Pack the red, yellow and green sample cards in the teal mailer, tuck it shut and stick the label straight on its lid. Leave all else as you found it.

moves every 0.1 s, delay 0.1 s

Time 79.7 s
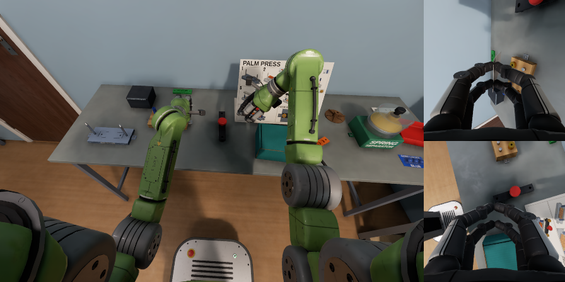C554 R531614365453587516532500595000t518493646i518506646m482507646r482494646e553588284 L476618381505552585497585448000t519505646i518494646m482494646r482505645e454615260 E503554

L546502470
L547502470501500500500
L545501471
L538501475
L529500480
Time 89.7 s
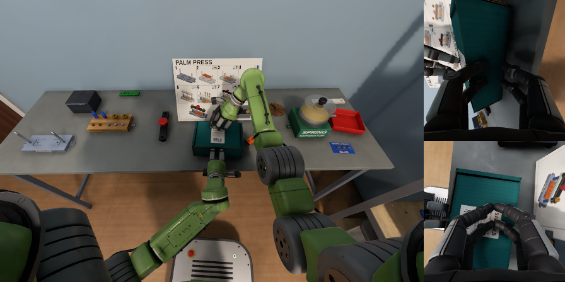C554 R504641373451587496489499599000t518493646i518506646m482507645r482494645e543595300 L505657343506550587497587450024t518520647i518480646m482480647r482520647e443624240 E503554

R500503483
R499503482
R499503481
R499503481
R499503481
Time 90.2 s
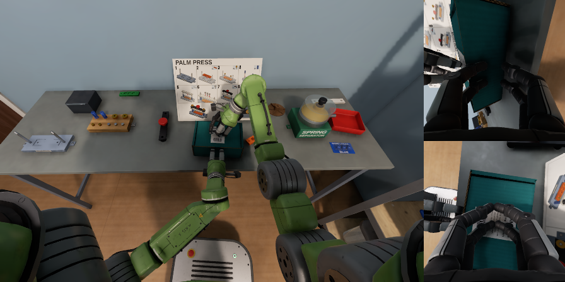C554 R503641365451587496490499599000t518493646i518506646m482507645r482494645e543598293 L505657343506550587496587450024t518520647i518480646m482480647r482520647e442624240 E503554

R499503482
R499503483
R499503484
R499503486
R500502488
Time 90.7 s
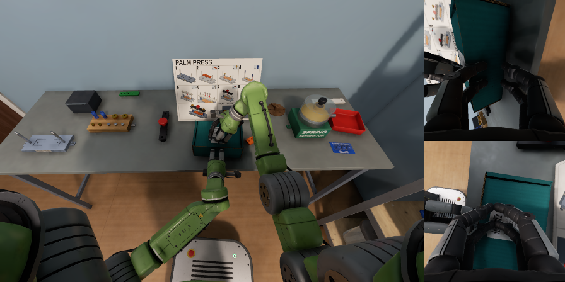C554 R503641357451587496489499599000t518493646i518506646m482507645r482495645e543601285 L505657343506550587496587450024t518520647i518480646m482480647r482520647e443624240 E503554

R500498493
R500494497
R500488499 L500498496
R500486499 L500496492
R500490499 L500496493
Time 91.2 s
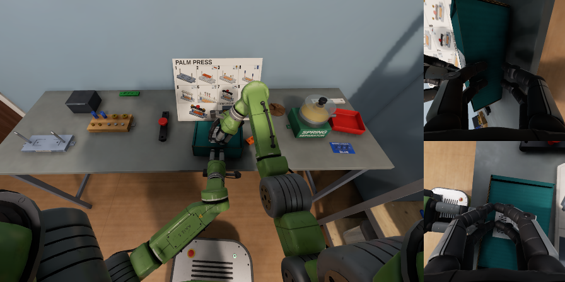C554 R503638355451587495489499599000t518493646i518506646m482507645r482494645e543600282 L505656342506550586496587450024t518520647i518480646m482480647r482520647e442624239 E503554

hold
hold
hold
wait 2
R501499499 L499500499
hold
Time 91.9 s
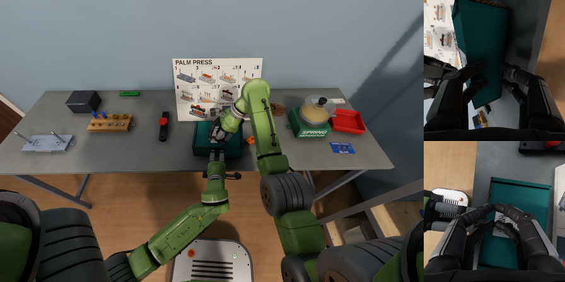C554 R503637355451587495489500599000t518493646i518506646m482507645r482494645e543599283 L505656341506550587497587450024t518520647i518480646m482480647r482520647e441624239 E503554

Ri500497498
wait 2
R509492501500504500500t500500499i500499499m500499499r500501499 L496489495498500500500t500506500i500495500m500495500r500505500
R519485503500509500500t500491501i500509501m500508501r500491501 L491478492496500500500t500511500i500489500m500489500r500511500
R528479505500514500500t500481501i500519501m500517501r500482501 L485468491494500500500t500512500i500488500m500488500r500512500e494494493
R534476506500517500500t500480501i500521501m500519501r500480501e512495495 L480462492493500500500m500491500r500509500e497499493
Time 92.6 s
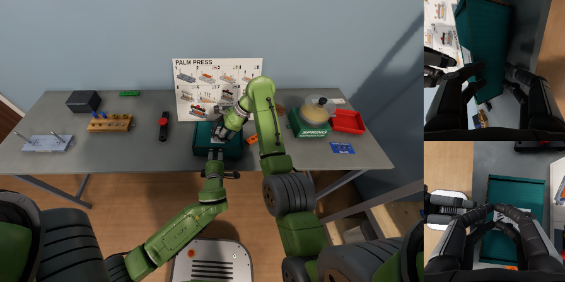C554 R507634355451587498496500600000t518491646i518508646m482509645r482493645e545598282 L503652339506552585497585448033t518525647i518476646m482476647r482524647e440622237 E503554

R537477505500517500500t500487500e513500496 L476460497492500501500
R538480504499517500500i500507500m500507500e512503497 L473461502492500501500
R538482502499518499500t500499500i500502500m500502500 L472462507492499501500
R538485500499518498500t500501500e511502494 L472465509493499501500
R538485499500517498500i500499500e510505496 L475470508494500500500
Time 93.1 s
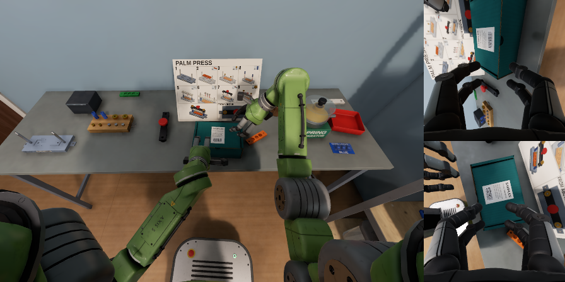C554 R527623359453587514528500596040t518472647i518528647m482527646r482473647e552597279 L490632339506564576496577436049t518533647i518467646m482467647r482533647e441617235 E503554

R537486499500516499500r500501500e510505497 L481477506496500500500
R531488499499514499500e508501498 L490487503
R524491499499511499500t500501500i500499500m500499500 L496496500499499501500
R513495499500506499500
R503498499500502499500
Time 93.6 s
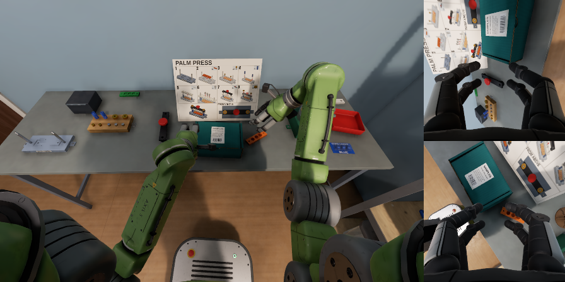C554 R545616359460588525554500584038t518473647i518527647m482527646r482474646e557598277 L482622342505570572495572431049t518533647i518467646m482467647r482533647e445614237 E503554

hold
hold
R500500499
hold
hold
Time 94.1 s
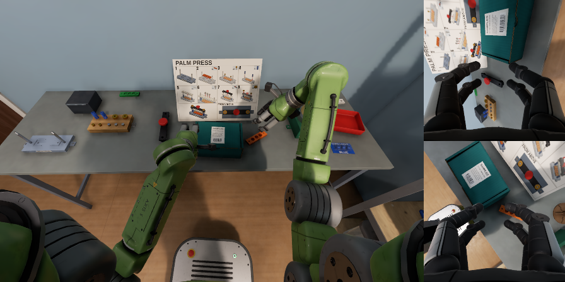C554 R546616359461588526556500583036t518474647i518526647m482526646r482474646e557598277 L482622342505570572495572431049t518533647i518467646m482467647r482533647e445614237 E503554

hold
L500499499
hold
hold
hold
